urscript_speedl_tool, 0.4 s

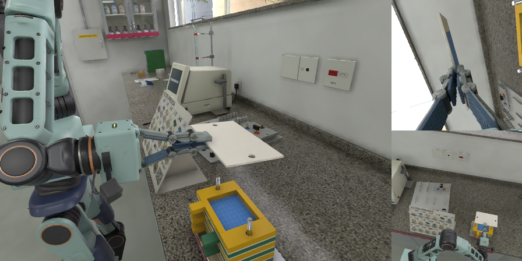R -3 189 373, 93 10 34, -9 100 -2, 3. Base. Camera 498, -3 41 91, 100 7 0

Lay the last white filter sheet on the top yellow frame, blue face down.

speedl(in_tool([0.001, 0.035, 0.003, 0.00, 0.00, 0.00]), a=5)
rq_move(249)
set_base([0.000, 0.001, 0.000])
